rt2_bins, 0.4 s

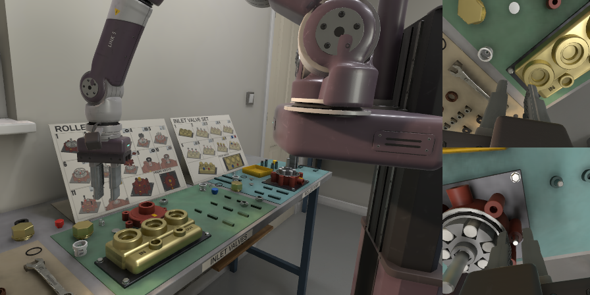R 94 -577 64, 0 0 -100, -38 -93 0, 18. L 486 186 152, 0 0 -100, -96 -28 0, 24. Base. Camera 106 650 378, 26 -95 -20, -96 -27 5

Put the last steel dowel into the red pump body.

0 135 104 157 128 128 128 196 128 128 128 128 128 128 189 128 128 128
